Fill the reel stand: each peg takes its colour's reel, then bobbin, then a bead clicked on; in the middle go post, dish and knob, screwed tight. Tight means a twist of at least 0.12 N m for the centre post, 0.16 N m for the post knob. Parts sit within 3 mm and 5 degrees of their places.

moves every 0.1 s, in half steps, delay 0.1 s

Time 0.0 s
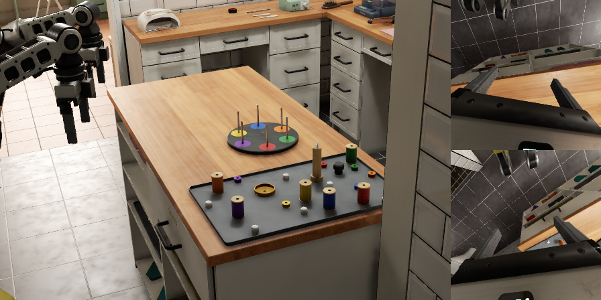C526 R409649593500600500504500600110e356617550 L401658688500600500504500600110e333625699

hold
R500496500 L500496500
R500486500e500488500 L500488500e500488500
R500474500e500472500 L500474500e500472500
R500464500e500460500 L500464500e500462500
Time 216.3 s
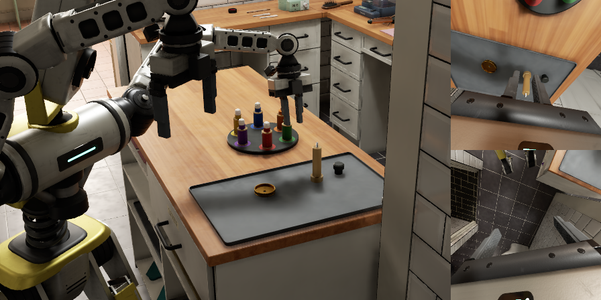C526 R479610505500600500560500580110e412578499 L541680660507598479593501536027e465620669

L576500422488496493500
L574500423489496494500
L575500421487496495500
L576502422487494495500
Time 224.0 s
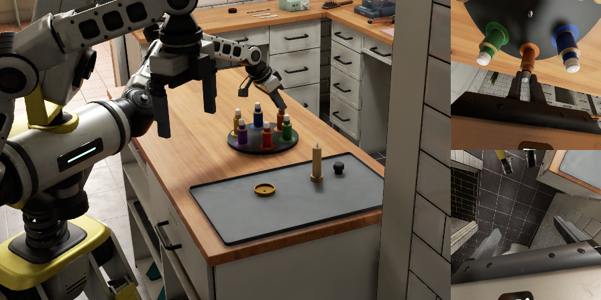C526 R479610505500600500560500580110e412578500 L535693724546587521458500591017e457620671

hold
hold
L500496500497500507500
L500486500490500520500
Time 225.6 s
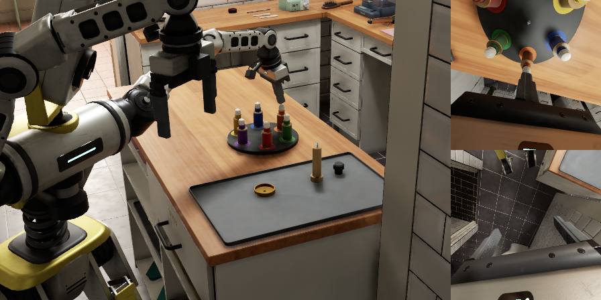C526 R479610505500600500560500580110e412578500 L535688724523597511458500591000e471626668

L500506500
L500520500
L502528501
L504526501
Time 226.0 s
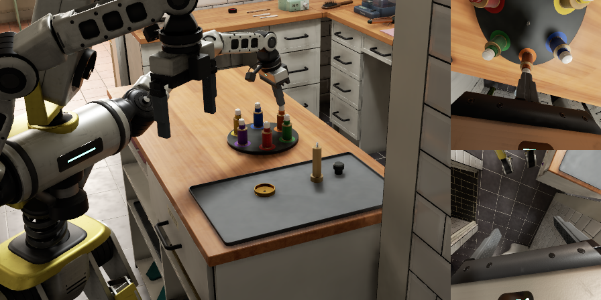C526 R479610505500600500560500580110e412578500 L535691724523597511458500591000e471627668

L506532502
L506536502
hold
hold
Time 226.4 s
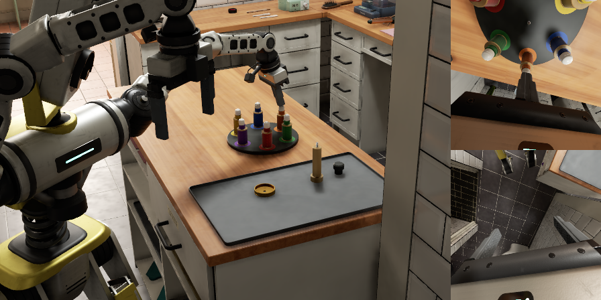C526 R479610504500600501560499580110e412578499 L535691724525596511457501590000e472628668

L504522501
L502498501
L502484501
L500484500
hold
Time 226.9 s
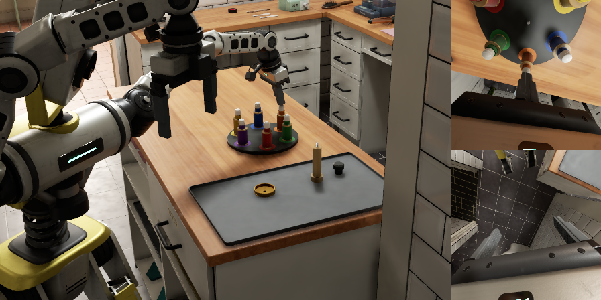C526 R480610505500600500560500580110e412579500 L535690724523597510458500591000e471627668

L500498500
hold
L500500500500500500527
hold
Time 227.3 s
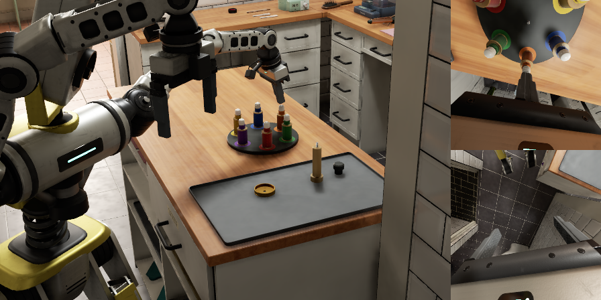C526 R479610505500600500560500580110e412579500 L535689724523597511458500591000e471626668

hold
hold
L502510501
L506528502
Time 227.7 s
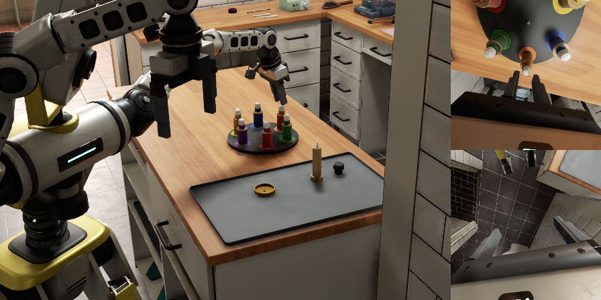C526 R479610505500600500560500580110e412578500 L535689724523597511458500591027e471627668

L506532502
L504522501
hold
L500502500
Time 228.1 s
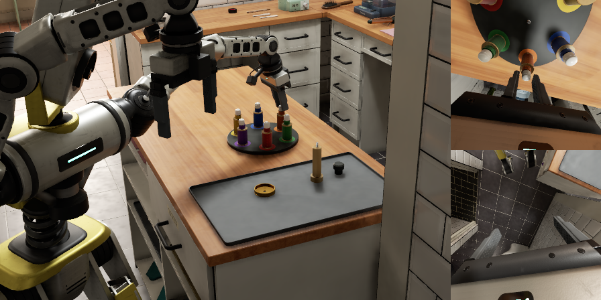C526 R480610505500600500560500580110e412578500 L536694724523597510458500591027e473630668

L500502500500500500473
hold
hold
hold
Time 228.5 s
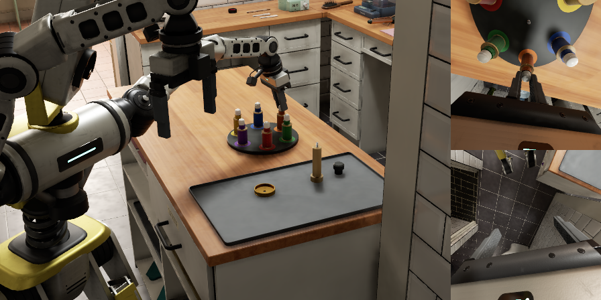C526 R479610505500600500560500580110e412578500 L536694724523597511458500591017e473630668

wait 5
L500502500
hold
hold
L500498500
L500496500
hold
L500496500501500498500
hold
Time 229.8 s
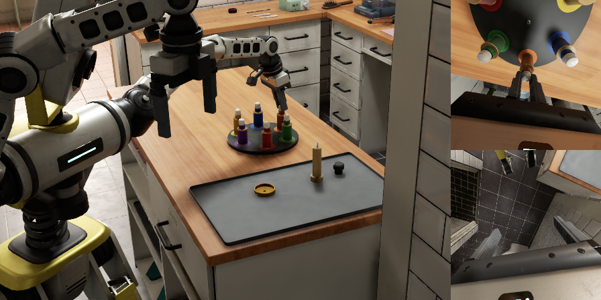C526 R479610505500600500560500580110e412579500 L536694724523597511458500591017e473630668

hold
L500498500500500500510
L500500500
hold
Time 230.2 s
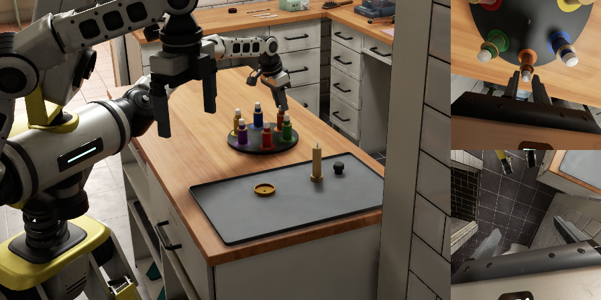C526 R479610505500600500560500580110e412578500 L536694724523597511458500591027e473629668

hold
hold
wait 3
L500470496e499478497
L502444488500496500500
